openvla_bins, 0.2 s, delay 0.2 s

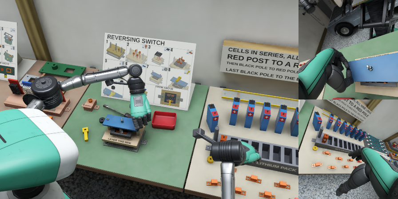R 262 206 1007, 5 72 69, 68 -53 50, 96, tips 15 -12 123, 21 106 124, 4 106 125, -13 107 122, -28 104 102. L -46 104 1310, 5 72 69, -13 -68 72, 0, tips 18 -34 106, 19 -56 108, 6 -43 73, -10 -40 64, -21 -39 58. Base. Camera 1926, -5 -72 -69

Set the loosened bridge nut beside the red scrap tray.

128 128 128 128 128 128 255 128 128 128 128 128 128 128 128 128 128 128 128 128 128 128 128 128 128 127 109 110 0 128 128 128 128 128 128 128 128 127 128 128 127 128 127 127 128 128 128
